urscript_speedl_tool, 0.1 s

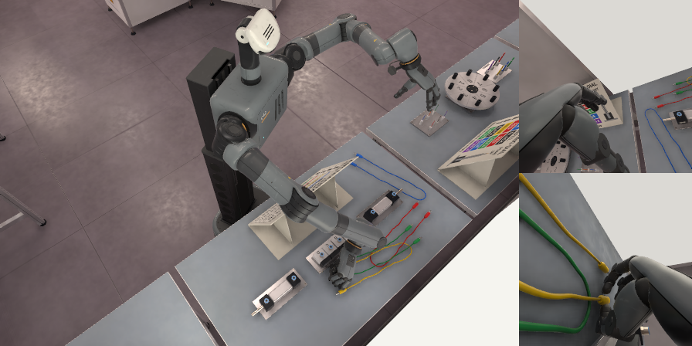R 218 1309 362, -58 80 -13, -4 -19 -98, 7, tips 16 29 107, 25 62 109, 6 44 75, -13 41 67. L 508 910 868, 0 100 0, -88 0 47, 96, tips 17 13 122, 29 -106 123, 6 -107 125, -18 -107 121. Base. Camera 1314, -3 84 54, 100 4 0

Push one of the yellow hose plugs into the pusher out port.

speedl(in_tool([0.000, 0.000, 0.000, 0.00, 0.00, 0.00]), a=5) # right
rq_move(235) # right
set_thumb([0.000, 0.000, 0.000]) # right
set_index([0.000, 0.000, 0.000]) # right
set_middle([0.000, 0.000, 0.000]) # right
set_ring([0.000, 0.000, 0.000]) # right
speedl(in_tool([0.000, 0.000, 0.000, 0.00, 0.00, 0.00]), a=5) # left
rq_move(0) # left
set_thumb([0.000, 0.000, 0.000]) # left
set_index([0.000, 0.000, 0.000]) # left
set_middle([0.000, 0.000, 0.000]) # left
set_ring([0.000, 0.000, 0.000]) # left
set_base([0.000, 0.000, 0.00])
